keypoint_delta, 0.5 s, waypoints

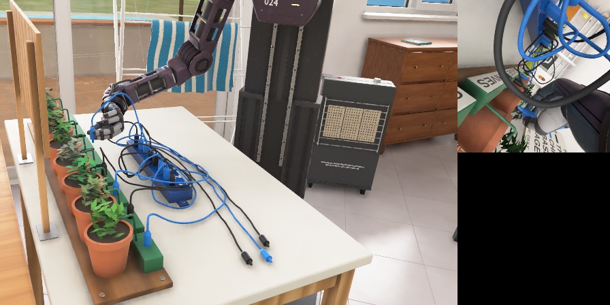R -297 428 1025, -53 11 -84, 84 0 -54, 9, tips 13 28 104, 20 50 105, 5 50 105, -9 36 47, -18 35 42. Base. Camera 536, 4 40 92, 100 -9 0

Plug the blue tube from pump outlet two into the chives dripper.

R500509501508500495493500505t501513496i499493497m500494497r500500500l500500500
